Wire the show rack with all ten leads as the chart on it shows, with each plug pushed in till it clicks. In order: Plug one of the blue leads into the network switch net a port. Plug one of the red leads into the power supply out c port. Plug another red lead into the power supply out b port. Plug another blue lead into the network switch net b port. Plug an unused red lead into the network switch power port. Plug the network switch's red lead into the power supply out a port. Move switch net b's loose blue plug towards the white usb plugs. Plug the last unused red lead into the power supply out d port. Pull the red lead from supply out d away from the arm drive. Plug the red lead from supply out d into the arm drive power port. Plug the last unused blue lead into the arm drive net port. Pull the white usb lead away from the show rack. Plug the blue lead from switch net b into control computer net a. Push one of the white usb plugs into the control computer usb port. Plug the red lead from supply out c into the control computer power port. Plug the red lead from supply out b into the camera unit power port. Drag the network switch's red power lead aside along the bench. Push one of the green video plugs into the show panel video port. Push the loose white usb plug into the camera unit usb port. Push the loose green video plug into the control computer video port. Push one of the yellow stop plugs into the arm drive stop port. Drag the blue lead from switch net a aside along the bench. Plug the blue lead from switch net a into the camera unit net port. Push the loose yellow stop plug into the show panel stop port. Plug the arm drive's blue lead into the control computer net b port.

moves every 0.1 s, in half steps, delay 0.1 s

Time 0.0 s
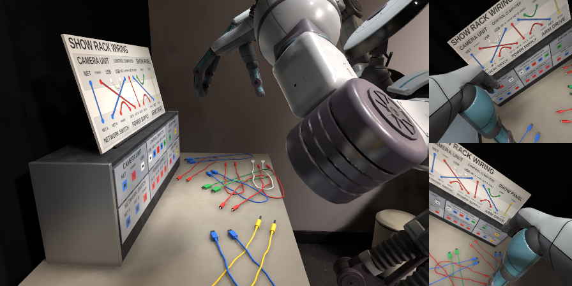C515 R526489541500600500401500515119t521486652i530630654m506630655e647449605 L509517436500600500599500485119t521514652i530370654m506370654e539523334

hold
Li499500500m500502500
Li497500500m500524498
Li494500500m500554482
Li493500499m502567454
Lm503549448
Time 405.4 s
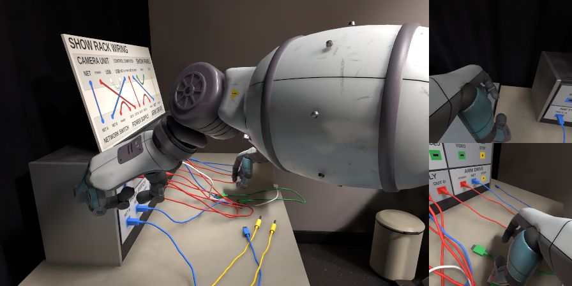C515 R518608502461592493483500599019t524531633i525586635m509554593e595522570 L461560366485588545594499533021t524471633i525413635m508446593e588508282

R488502503
R497502500499500504500
hold
hold
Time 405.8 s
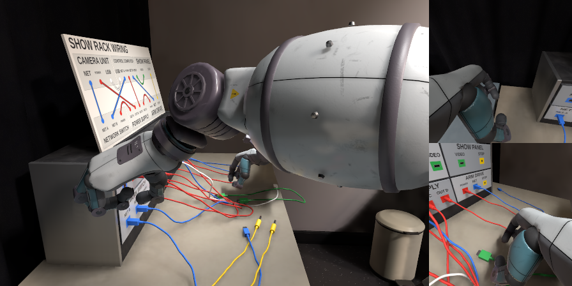C515 R515608502454589492483500599019t524531633i525586635m509554593e597523571 L461560366485588545594499533021t524471633i525413635m508446593e588508282

R493506499
R484512498500504497500
R471522495502512491500
R462530493503516487500
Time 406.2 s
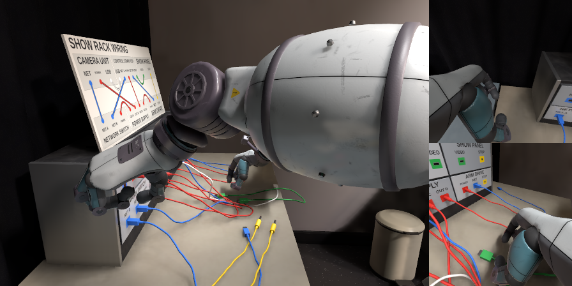C515 R513610502455589493485501599019t524531633i525586635m509554593e596524570 L461560366485588545594499533021t524471633i525413635m508446593e588508282

R463536491502514488500e458514459
R474538494e471512469
R486534499
R494526501
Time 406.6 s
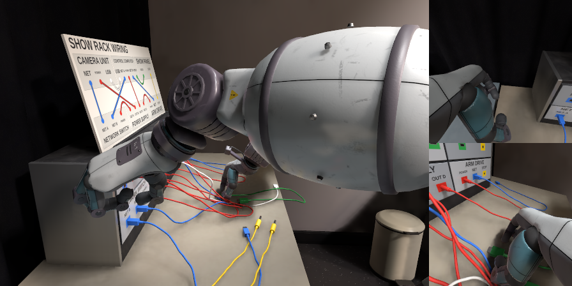C515 R506619501461592497493500600019t524531633i525586635m509554593e587528561 L461560366485588545594499533021t524471633i525413635m508446593e588508282

R500518500
R500510500
R500510500
Rt500501500i500499500
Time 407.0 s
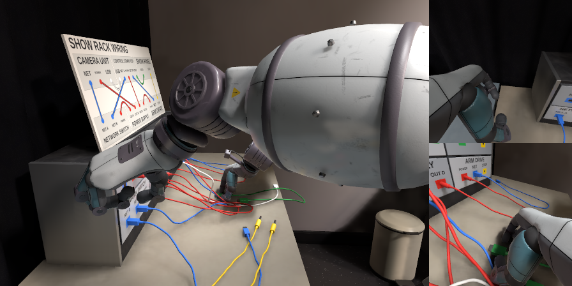C515 R506620501460592497493500600019t524531633i525586635m509554593e587529561 L461560366485588545594499533021t524471633i525413635m508446593e588508282

Rt500505501i501496501
hold
Ri500496501
Rt499502500i500496500
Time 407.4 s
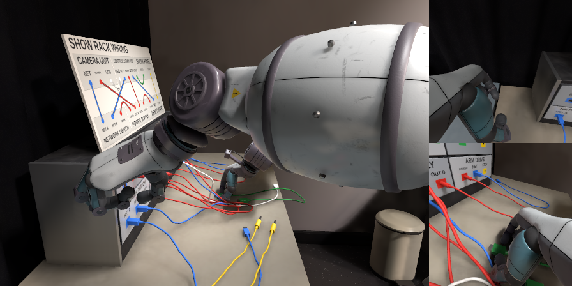C515 R506620501460592497493501600013t525535633i526582635m509554593e587529561 L461560366485588545594499533021t524471633i525413635m508446593e588508282

Ri500495500
Rt499502500i500496500
Rt499503501i500496501
Rt499503501i500496501
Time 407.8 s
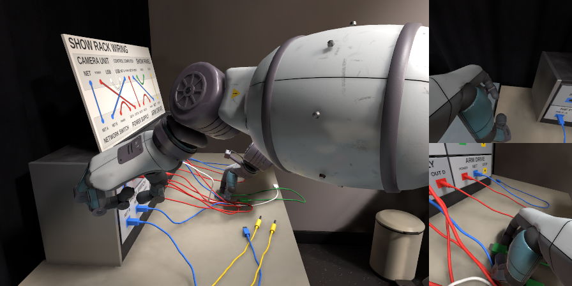C515 R506620500460592497493501600009t525536633i526577635m509554593e587529561 L461560366485588545594499533021t524471633i525413635m508446593e588508282

Rt499499501i500499501
Rt500509497i502491496m500500498
Rt501519491i503482490m500499496
Rt502527487i505476485
